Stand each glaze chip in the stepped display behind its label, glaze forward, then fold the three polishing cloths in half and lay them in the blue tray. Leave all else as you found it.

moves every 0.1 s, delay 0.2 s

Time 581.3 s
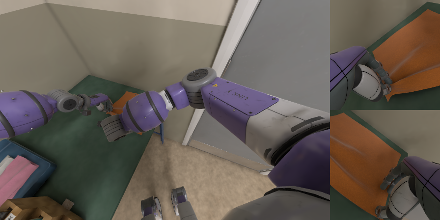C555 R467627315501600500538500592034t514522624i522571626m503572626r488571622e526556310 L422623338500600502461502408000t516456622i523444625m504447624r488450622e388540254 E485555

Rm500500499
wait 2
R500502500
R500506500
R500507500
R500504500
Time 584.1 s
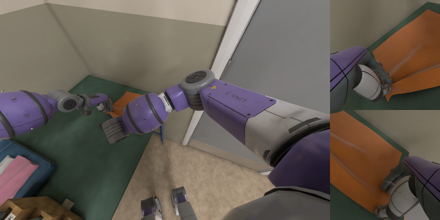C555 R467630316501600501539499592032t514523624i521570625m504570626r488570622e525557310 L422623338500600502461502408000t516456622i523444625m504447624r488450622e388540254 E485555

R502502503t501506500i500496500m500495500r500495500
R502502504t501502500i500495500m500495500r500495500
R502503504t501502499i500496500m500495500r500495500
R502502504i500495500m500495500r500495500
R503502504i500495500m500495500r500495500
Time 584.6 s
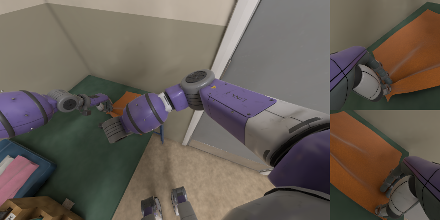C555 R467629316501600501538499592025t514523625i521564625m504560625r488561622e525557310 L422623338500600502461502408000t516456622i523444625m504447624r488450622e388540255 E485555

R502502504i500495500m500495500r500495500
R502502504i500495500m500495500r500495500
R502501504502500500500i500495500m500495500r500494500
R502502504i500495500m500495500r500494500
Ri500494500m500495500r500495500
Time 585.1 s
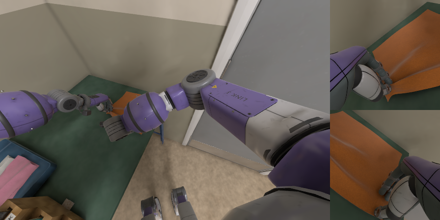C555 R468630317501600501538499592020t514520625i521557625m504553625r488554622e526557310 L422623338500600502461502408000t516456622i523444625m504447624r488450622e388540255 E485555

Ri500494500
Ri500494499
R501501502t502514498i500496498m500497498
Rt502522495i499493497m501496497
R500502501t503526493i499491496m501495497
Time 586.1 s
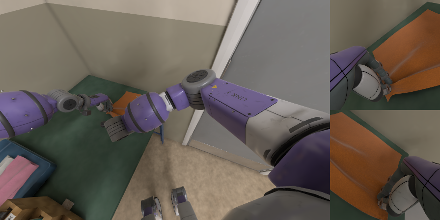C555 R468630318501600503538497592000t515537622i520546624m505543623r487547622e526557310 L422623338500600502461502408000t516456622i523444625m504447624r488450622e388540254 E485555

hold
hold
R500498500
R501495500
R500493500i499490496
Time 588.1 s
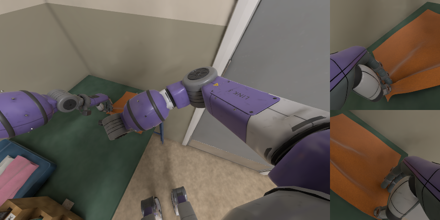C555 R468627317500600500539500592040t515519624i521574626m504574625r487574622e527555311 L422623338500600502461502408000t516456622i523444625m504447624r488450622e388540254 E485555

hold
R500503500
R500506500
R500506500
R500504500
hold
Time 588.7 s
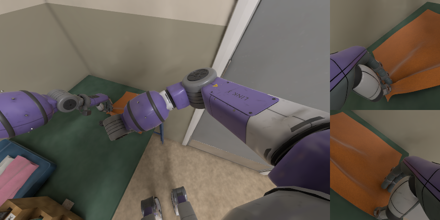C555 R468629317500600500539500592040t515519624i521574625m504575625r487575622e526556311 L422623338500600502461502408000t516456622i523444625m504447624r488450622e388540254 E485555

R500501500
hold
R500501500
hold
R500502500
hold
R500501500
Ri500501500
Rm500499500
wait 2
Rt500504500i500496500m500496500r500495500
Rt500505500i500495500m500495500r500494500
Rm500495500r500494500
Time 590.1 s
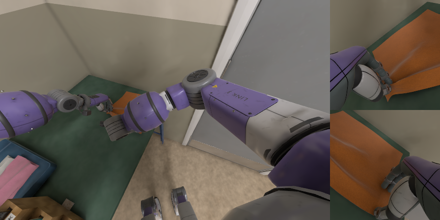C555 R468630317500600500539500592040t515519624i521574625m504574625r487575622e526556310 L422623338500600502461502408000t516456622i523444625m504447624r488450622e388540254 E485555

Rt500505500i500495500m500495500r500494500
Rt500505500i500495500m500495500r500494500
Rt500505500i500495500m500494500r500494500
Rt500506500i500495500m500494500r500494500
Rt500507500i500495500m500494500r500494500
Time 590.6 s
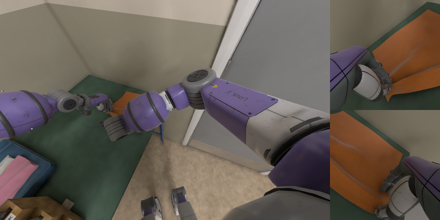C555 R468630317500600500538500592030t515522625i521566625m504569626r487565622e526556310 L422623338500600502461502408000t516456622i523444625m504447624r488450622e388540254 E485555

Rt501507499i500495500m500494499r500494500
Rt501508499i500495500m500493499r500494500
Rt500508499i500495500m500493499r500494500
Rt500502500i500495500m500494500r500494499
R501501501i500494500m500495500r500494499
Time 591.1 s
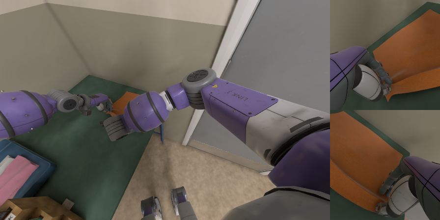C555 R467630317500600500538500592018t515527625i521559626m504561625r487556622e526556311 L422623338500600502461502408000t516456622i523444625m504447624r488450622e388540255 E485555

Ri500494500m500495500r500494500
Ri500493499m500494500
Ri500492498m500495500
Ri500493498m500494500
R500501500t500505499i500499499m500499499
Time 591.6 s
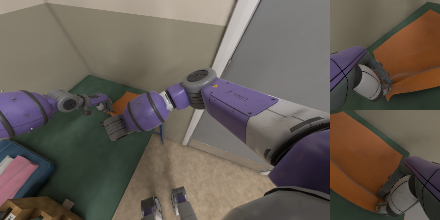C555 R468629317500600500539500592009t515528625i521552626m504553626r487548622e526556310 L422623338500600502461502408000t516456622i523444625m504447624r488450622e388540254 E485555

Rt501510498i500499499m500499499
Rt501514497i500497499m501498499
Rm501498499
R500501500t501509498i499495499
Rm500498499
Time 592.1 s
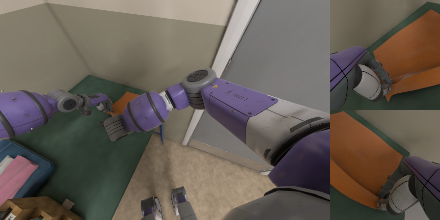C555 R468630317500600500539500592000t515535624i521549625m504549625r487547622e526556310 L422623338500600502461502408000t516456622i523444625m504447624r488450622e388540254 E485555

Rt501509498i499494498
R500502500
Rm500498500
hold
Rt501509497i499493497
Rm500497499
Rt501510497
hold
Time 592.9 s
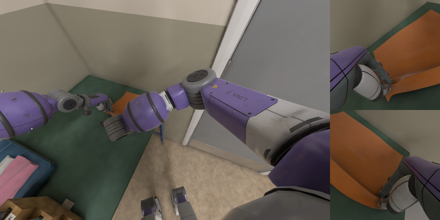C555 R467630317500600500539500592000t515535624i521549625m504548625r487547622e526556310 L422623338500600502461502408000t516456622i523444625m504447624r488450622e388540254 E485555

Rt501513496i499491496
Rt502518494i499488495m501495498
hold
Rt502518494
Rt501519493i496488495m500495497
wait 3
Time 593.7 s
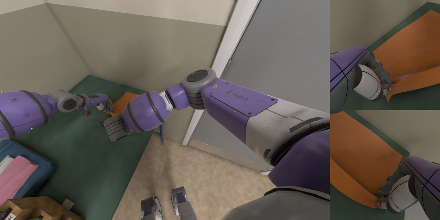C555 R467630317500600500538500592000t515536624i521548625m505547625r487547622e526556310 L422623338500600502461502408000t516456622i523444625m504447624r488450622e388540255 E485555

R502496501 L500497501
R502491503 L500494502
R502487504 L501492503
R502487503 L501492503
R502487503 L500492503
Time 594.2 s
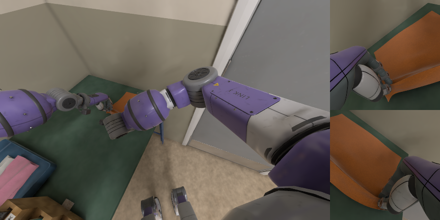C555 R468627318500600500539500592000t514536624i518549625m504547625r487547622e527555311 L423621338500600502461502408000t516456622i523444625m504447624r488450622e388540254 E485555

R501487503 L500492503
R501487503500501500500 L500492503
R502487504 L501492503499500500500
R502487504 L501492503
R501488503500500499500 L500492503
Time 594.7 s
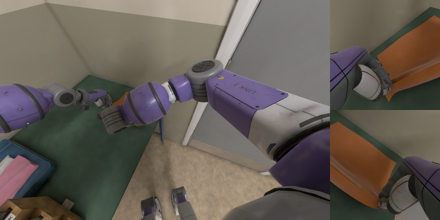C555 R469620320500600500539500592000t514536624i518549625m504547625r487547622e529551313 L423617340500600501461501408000t516456622i523444625m504447624r488450622e387538255 E485555

R501488503 L500493503
R501489503 L500494502
R502494502
R501498500
L500500500
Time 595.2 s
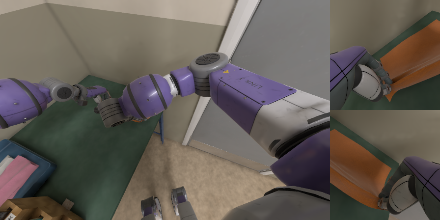C555 R470613321501600501539499592000t514536624i518549625m504547625r487547622e530547315 L423613341500600501461501408000t516456622i523444625m504447624r488450622e388536255 E485555

hold
hold
R500495502 L501495502
R500488505 L502488504
R501483506 L503482505
R501481506500499501500 L503481505
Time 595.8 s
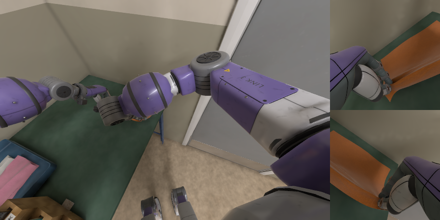C555 R470612322501600500539499592000t514536624i518549625m504547625r487547622e530546315 L423611342500600501461501408000t516456622i523444625m504447624r488450622e388536255 E485555

R501480507e503478505 L502479504499499500500e500488503
R500480507500499500500e502477505 L502479503
R500480507500498500500e503483503 L501479503500498500500
R501480507500498500500 L499479503500497500500
R501480506500498500500 L499479503
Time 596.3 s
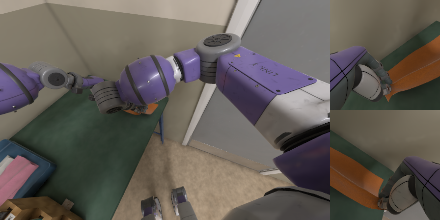C555 R470601325500600501538500593000t514536624i518549625m504547625r487547622e532537317 L425600344500600500462500407000t516456622i523444625m504447624r488450622e387531256 E485555

R501481505500497500500 L499480502500498500500
R500480506500497500500 L499479502500497500500
R500479507500497500500 L499479501500497500500
R500480506500497500500 L497479499500496500500
R499480506500496500500 L496480497500494500500
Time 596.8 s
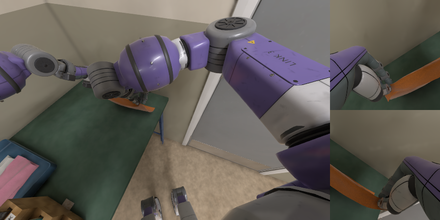C555 R470590329500600501533500594000t514536624i518549625m504547625r487547622e535530319 L424588346500600500467500406000t516456622i523444625m504447624r488450622e387526256 E485555

R497480506500494500500e503483500 L495481495500493500500
R495480505500492500500e504477500 L493482492500493500500
R495481505500491500500e503478499 L492482491500492500500e495489489
R494481505500491500500 L492483490499491500500e496489490
R494481505500490500500 L492483489499491500500e495491487
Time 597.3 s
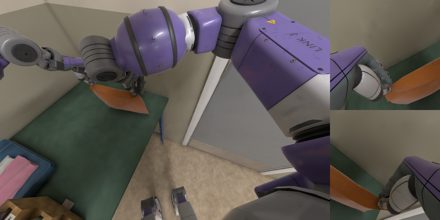C555 R469578332500600501522499598000t514536624i518549625m504547625r487547622e537521319 L421578343500600500479500402000t516456622i523444625m504447624r488450622e385521252 E485555

R494484504500490500500 L492485489500491500500e495493487
R493486504500490500500 L492486489500491500500
R492488504500491500500 L492488488500491500500
R492491504500491500500 L492491487500490500500
R491494504500490500500 L493494487500490500500
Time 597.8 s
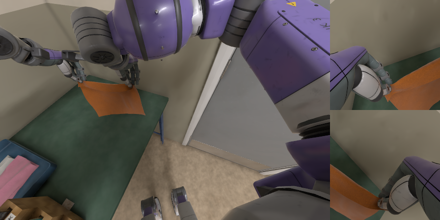C555 R465570335500600500504500600000t514536624i518549625m504547625r487547622e539514318 L417569337500600500496500400000t516456622i523444625m504447624r488450622e382517245 E485555

R491496503500490501500 L494496488499491500500
R491496503500491501500 L493497488499491500500
R491497503500491500500 L494497488500491500500
R490498503500490500500 L494497487500490500500
R490498503500490500500 L494497487500490500500
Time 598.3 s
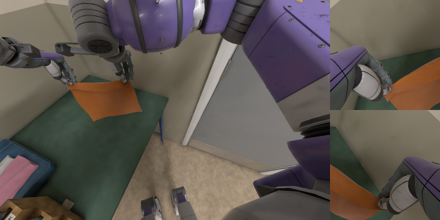C555 R460566336499600500485500599000t514536624i518549625m504547625r487547622e540513318 L413566329500600500515500401000t516456622i523444625m504447624r488450622e380516239 E485555

R490497503500490500500 L493498487500490500500
R490497503500490500500 L493498487500491500500
R491497503500491501500 L494497487499491500500
R492498503500492501500 L495497489499492500500
R493498503500493500500 L496498491500493500500
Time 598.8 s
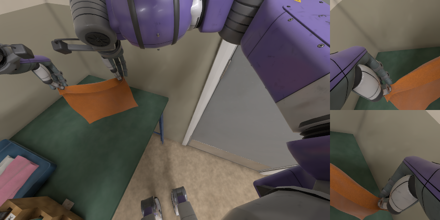C555 R455565338500600500467500594000t513536624i518549625m504547625r487547622e539513318 L409565322501600500533500406000t516456622i523444625m504447624r488450622e379517233 E485555

R496499501500496500500 L497499494500495501500
hold
hold
hold
R500500500
